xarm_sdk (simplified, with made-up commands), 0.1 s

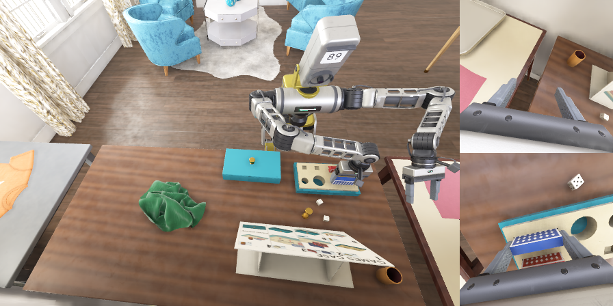R 402 137 845, 0 -1 -100, -7 -100 1, 91. L 525 337 938, 70 9 -71, 13 -99 1, 78. Base. Camera 823 -310 1674, -57 -6 -82, -2 100 -6
right.set_servo_cartesian([401.7, 137.1, 845.2, 179.6, 0.0, -4.1])
right.set_gripper_position(699)
left.set_servo_cartesian([524.9, 337.1, 938.4, 179.4, -45.1, 8.0])
left.set_gripper_position(606)
base.move(0.0, 0.0, 0.0)

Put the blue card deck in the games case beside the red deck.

right.set_servo_cartesian([401.7, 137.1, 840.2, 179.6, 0.0, -4.0])
right.set_gripper_position(672)
left.set_servo_cartesian([524.7, 336.8, 938.4, 179.4, -45.1, 8.0])
